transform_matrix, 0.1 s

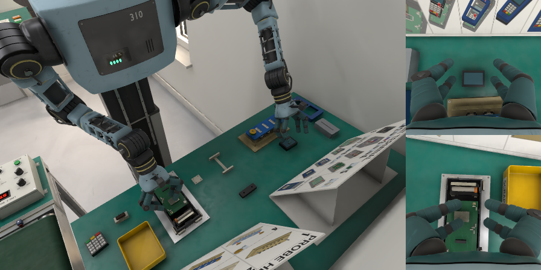R 364 -98 64, 54 3 -84, 4 -100 -1, 32, tips 19 -24 109, 19 24 109, -19 25 109, -19 -25 109. L 415 416 68, 58 -4 -81, -7 -100 0, 67, tips 19 42 131, 19 -42 131, -19 -42 131, -19 42 131. Base. Camera 726 -189 741, -57 37 -73, 60 80 -6
right matrix: 0.842 0.042 0.538 0.364 0.031 -0.999 0.029 -0.098 0.539 -0.008 -0.842 0.064; gripper: 0.032; thumb: 0.019 -0.024 0.109; index: 0.019 0.024 0.109; middle: -0.019 0.025 0.109; ring: -0.019 -0.025 0.109
left matrix: 0.810 -0.066 0.583 0.415 -0.055 -0.998 -0.037 0.416 0.584 -0.001 -0.812 0.068; gripper: 0.067; thumb: 0.019 0.042 0.131; index: 0.019 -0.042 0.131; middle: -0.019 -0.042 0.131; ring: -0.019 0.042 0.131
base: 0.000 0.000 0.000

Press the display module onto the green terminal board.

right matrix: 0.827 0.164 0.537 0.355 0.135 -0.986 0.093 -0.162 0.545 -0.005 -0.838 0.080; gripper: 0.033
left matrix: 0.810 -0.066 0.582 0.415 -0.054 -0.998 -0.038 0.415 0.583 -0.001 -0.812 0.068; gripper: 0.068; index: 0.019 -0.041 0.131; middle: -0.019 -0.041 0.131; ring: -0.019 0.041 0.131
